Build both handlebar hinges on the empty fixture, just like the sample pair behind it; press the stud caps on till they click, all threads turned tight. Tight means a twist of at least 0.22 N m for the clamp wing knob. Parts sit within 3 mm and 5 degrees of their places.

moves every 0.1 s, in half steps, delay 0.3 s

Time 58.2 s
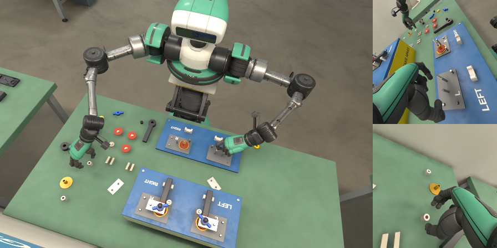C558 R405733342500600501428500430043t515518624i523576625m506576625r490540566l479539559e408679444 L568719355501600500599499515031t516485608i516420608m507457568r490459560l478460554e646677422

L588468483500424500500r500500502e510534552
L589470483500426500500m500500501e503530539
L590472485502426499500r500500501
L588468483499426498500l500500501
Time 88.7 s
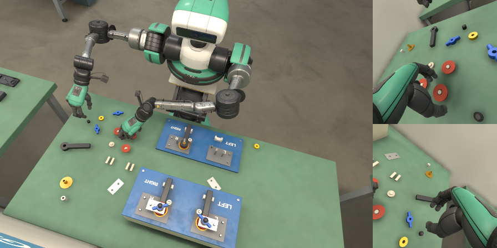C558 R400707391499600500464500407032t515523625i524571626m506570625r490540566l479539560e400679496 L449739382500600500587500549065t515493625i524413626m506414625r490460566l478461560e553668381

L501500502t500497500i500505500m500505500
Lt500496500i500505500m500505500
Li500505500m500505500
Lt500496500i500505500m500505500
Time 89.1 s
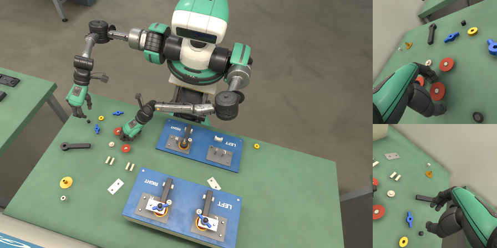C558 R400707391499600500464500407032t515523625i524571626m506570625r490540566l479539560e400679496 L449741382500600500587500549055t515490625i524419626m506420625r490460566l478461560e552670381

Lt500496500i500505500m500505500
Lt500496500i500505500m500505500
Lt500495500i500506500m500505500
Lt500495500i500506500m500499500
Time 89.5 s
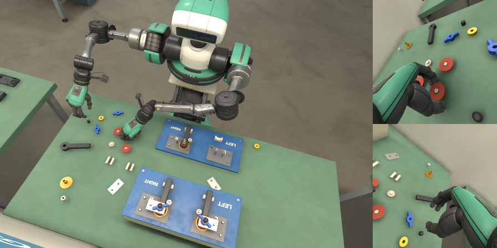C558 R400707391499600500464500407032t515523625i524571626m506570625r490540566l479539560e400679496 L449741382500600500587500549044t515485625i524426626m506427625r490460566l478461560e552670381

Lt500499500i500501500m500501500
Lt500495499i500503499m500503499r500500499
Lt500491498i499505498m500506498r500500497l501500497
Li499505499
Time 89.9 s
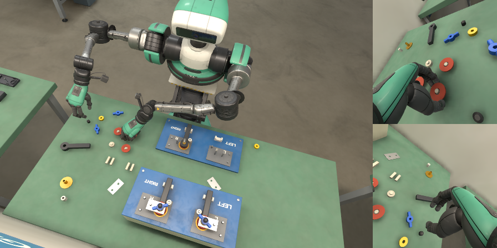C558 R400707391499600500464500407032t515523625i524571626m506570625r490540566l479539560e400679496 L448741382500600500587500549039t515483625i524429626m506428626r490460566l478461560e552670381

Lt501491499i499506499m500506499r500500497
Lr500500497l501500497
Lr500500497
Lr500500497l500499498
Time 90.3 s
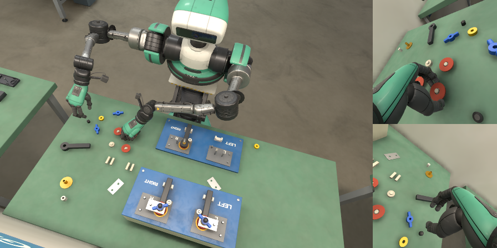C558 R400707391499600500464500407032t515523625i524571626m506570625r490540566l479539560e400679496 L449741382500600500587500549037t515481624i524429625m506429625r490460563l479461557e552670381

L502490499t501490498i499506499m500506498r500500497l500500498
L503474501l500500498
L515458499500488500500r500499498l500499498
L540448494500466500500t501489499i499506499e523454500
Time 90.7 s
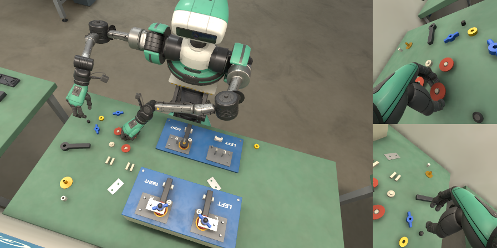C558 R400707391499600500464500407032t515523625i524571626m506570625r490540566l479539560e400679496 L449741382500600500587500549037t515481624i524429626m506429626r490460559l479460554e552670381

L567446491500448500500t501488498r499499499l500499499
L585454488499438498500t501487498i499507498m500506498r499499499l500499499
L595464485501434497500
L598468484501434497500i499507499r500499499e545464501
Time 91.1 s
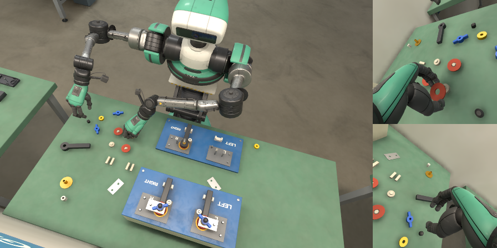C558 R400707391500600500464500407032t515523625i524571626m506570625r490540566l479539560e400679496 L456731380499600500575501566037t516482624i524429626m506430625r490459557l479459552e558662381

L600470483501434497500r500499499e543466501
Re501498502 L601472485501434497500e540470505
L601474485501434496500e540474505
L600474483501434496500e542480504
